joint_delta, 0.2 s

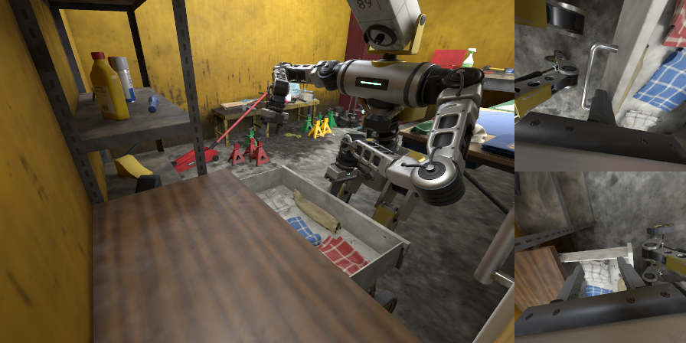R joints 48 88 -58 144 68 -77 -34, 309 -291 913, 26 0 -97, -97 -3 -26, 61. L joints 57 24 -102 128 41 -85 18, 238 19 776, 13 -13 -98, 99 1 13, 0. Torso joints 398. Base. Camera 854 517 1269, -45 -76 -46, -85 52 -2

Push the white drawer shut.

R500499500499500500499500 L503491493486475490504500
